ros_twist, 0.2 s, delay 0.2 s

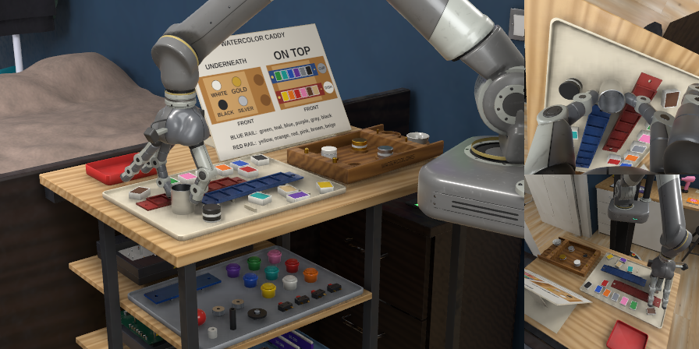R 630 224 49, 3 0 -100, 100 0 3, 43, tips 0 -35 176, 30 123 158, 0 31 179, -30 125 157. Camera -444 1458 639, 55 -77 -33, -82 -58 -1

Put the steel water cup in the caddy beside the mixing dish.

twist: {linear: {x: 0.000, y: 0.001, z: 0.060}, angular: {x: 0.00, y: 0.00, z: 0.00}}
gripper: {position: 0.027}
thumb: {thumb_x: 0.000, thumb_y: 0.008, thumb_z: 0.000}
index: {index_x: 0.000, index_y: -0.009, index_z: 0.006}
middle: {middle_x: 0.000, middle_y: -0.008, middle_z: -0.004}
ring: {ring_x: 0.000, ring_y: -0.020, ring_z: 0.013}
